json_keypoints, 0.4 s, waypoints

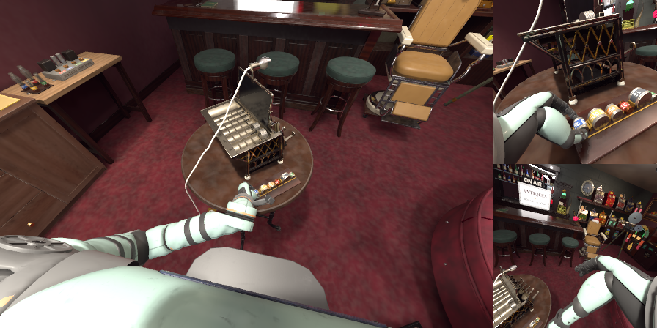R 305 -151 667, 27 40 -87, 82 -57 0, 81, tips 13 -10 103, 18 89 104, 3 90 105. L 365 39 28, 37 -44 -82, -76 -65 0, 6, tips 13 -26 104, 13 -54 105, 5 -37 56. Base. Head 11 52. Camera 68 14 588, 60 12 -79, 19 -98 0
{"right": {"points": [272.6, -199.1, 771.5, 263.8, -122.5, 666.7, 346.8, -179.4, 666.4], "thumb": [12.6, -10.3, 103.3], "index": [17.8, 89.0, 104.3], "middle": [3.4, 89.6, 105.3]}, "left": {"points": [320.8, 91.7, 125.9, 355.5, 30.9, 27.5, 375.4, 47.9, 27.5], "thumb": [12.8, -26.4, 104.1], "index": [13.5, -53.6, 104.9], "middle": [5.3, -36.7, 55.5]}, "base": [0.0, 0.0, 0.000], "head": [0.192, 0.909]}

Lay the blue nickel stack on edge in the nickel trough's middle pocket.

{"right": {"points": [272.2, -199.5, 771.4, 263.5, -122.7, 666.7, 346.5, -179.6, 666.4]}, "left": {"points": [331.5, 94.8, 183.7, 362.4, 33.6, 84.7, 378.9, 44.8, 85.0], "thumb": [13.7, -35.8, 101.3], "index": [14.8, -45.1, 102.7], "middle": [5.3, -37.2, 53.2]}, "base": [0.1, 0.0, 0.000]}
